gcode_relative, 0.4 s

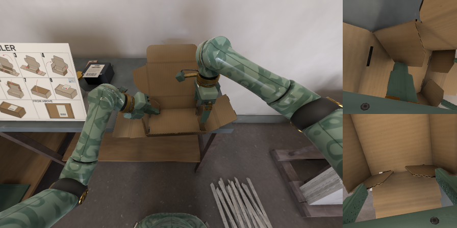R 518 -111 85, -3 0 -100, 100 8 -3, 109. L 534 66 40, 29 -68 -68, 7 -69 72, 0. Base. Head 0 52. Camera 184 0 466, 62 0 -78, 0 -100 0

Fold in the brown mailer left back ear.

T1 G91 G1 X0.0 Y0.0 Z0.0 A0.0 B0.0 C0.0 S110.0
T2 G91 G1 X-17.1 Y32.3 Z0.8 A0.0 B0.0 C0.0 S0.4
